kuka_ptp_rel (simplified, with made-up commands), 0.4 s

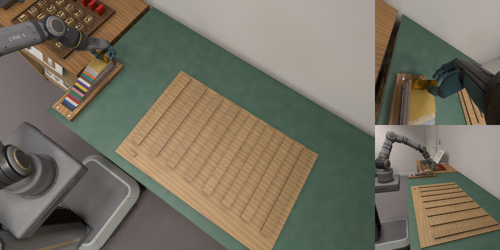R joints -64 30 -54 101 -10 39 64, 529 86 946, -1 0 -100, 78 -63 -1, 22, tips 13 22 104, 18 56 105, 3 57 106. Torso joints 511. Base. Camera 246 -458 1702, 30 17 -94, 58 -82 4

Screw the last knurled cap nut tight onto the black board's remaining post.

PTP_REL {A1 38.01, A2 -11.64, A3 34.67, A4 5.69, A5 24.39, A6 -12.70, A7 -66.18}
GRIP(22.6)
